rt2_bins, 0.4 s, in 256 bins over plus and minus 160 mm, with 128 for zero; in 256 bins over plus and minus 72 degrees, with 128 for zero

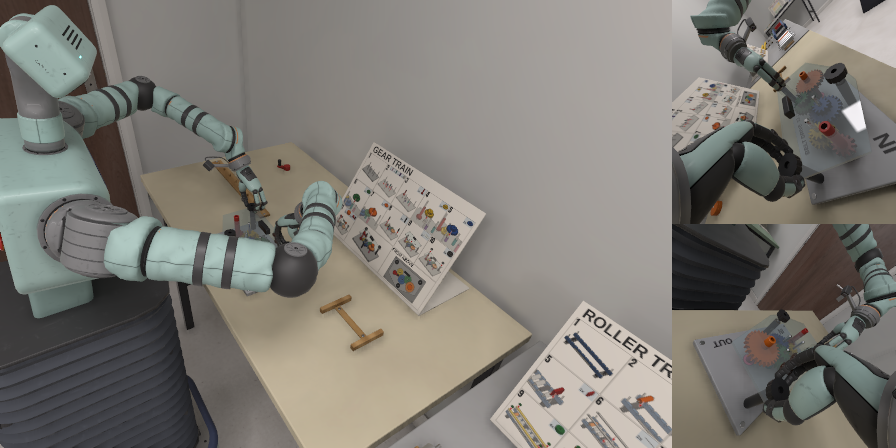R 482 -109 95, 0 -1 -100, -29 96 -1, 28, tips 13 19 104, 21 60 105, 4 60 104. L 484 103 93, 0 2 -100, -34 94 2, 27, tips 14 -20 104, 20 -59 105, 4 -59 105. Base. Camera 48 -869 807, 50 64 -59, 82 -57 7

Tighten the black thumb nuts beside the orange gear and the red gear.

0 128 128 128 129 128 203 187 127 131 128 127 125 128 129 126 129 127 127 128 127 128 203 177 128 125 129 128 127 128 130 128 128 128 128 128
